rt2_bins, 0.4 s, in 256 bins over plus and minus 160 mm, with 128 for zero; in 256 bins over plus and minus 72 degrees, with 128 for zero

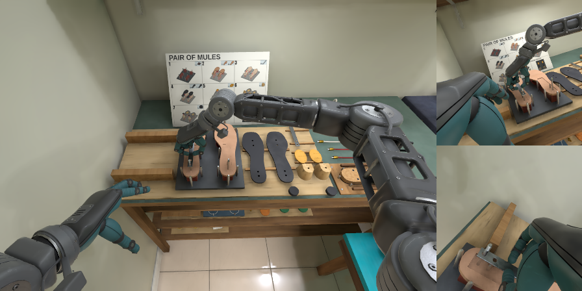R 563 -288 979, -4 8 -100, 72 69 2, 4, tips 18 32 107, 18 59 109, 6 45 65, -10 42 57. L 437 -51 1107, -14 -39 -91, -70 69 -18, 96, tips 15 12 123, 21 -106 124, 4 -106 125, -13 -107 122. Head -46 50. Camera 213 -56 1522, 44 -46 -77, -72 -69 0

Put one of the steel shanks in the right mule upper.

0 128 128 123 128 128 128 255 128 128 128 128 128 128 128 128 128 128 128 128 128 128 128 128 128 128 0 128 128 128 128 128 128 128 128 128 128 128 128 128 128
